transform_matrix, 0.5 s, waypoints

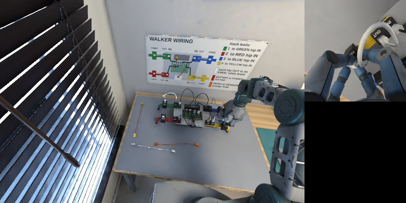R 552 -155 115, -1 0 -100, 100 5 -1, 2, tips 0 -13 157, 28 0 160, 0 8 155, -28 0 161. Base. Camera 17 178 807, 65 13 -75, 19 -98 0
matrix: -0.048 0.999 -0.006 0.552 0.999 0.048 -0.004 -0.155 -0.004 -0.006 -1.000 0.115; gripper: 0.002; thumb: 0.000 -0.013 0.157; index: 0.028 0.000 0.160; middle: 0.000 0.008 0.155; ring: -0.028 0.000 0.161
base: 0.000 0.000 0.000

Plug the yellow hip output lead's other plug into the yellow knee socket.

matrix: -0.048 0.999 -0.005 0.552 0.999 0.048 -0.004 -0.155 -0.004 -0.005 -1.000 0.106; gripper: 0.000; thumb: 0.000 0.008 0.145; middle: 0.000 -0.022 0.132; ring: -0.027 0.000 0.161
